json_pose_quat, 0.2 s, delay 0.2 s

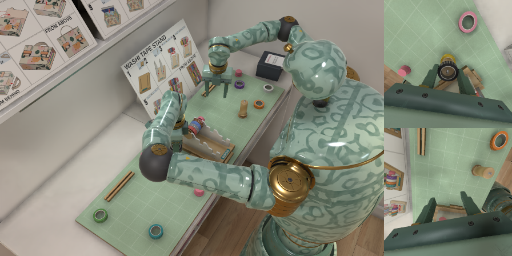R 502 -178 143, 0 0 -100, -92 -39 0, 60. L 505 105 97, -1 0 -100, 58 -81 -1, 45. Base. Camera 36 753 1048, 36 -58 -73, -85 -53 0
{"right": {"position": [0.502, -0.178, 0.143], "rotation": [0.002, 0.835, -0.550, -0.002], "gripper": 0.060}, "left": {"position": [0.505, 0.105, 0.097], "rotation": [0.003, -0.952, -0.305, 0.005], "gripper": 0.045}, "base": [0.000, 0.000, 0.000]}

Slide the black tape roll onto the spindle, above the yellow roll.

{"right": {"position": [0.502, -0.178, 0.142], "rotation": [0.002, 0.835, -0.550, -0.003]}, "left": {"position": [0.505, 0.105, 0.057], "rotation": [0.002, -0.952, -0.305, 0.004], "gripper": 0.035}}
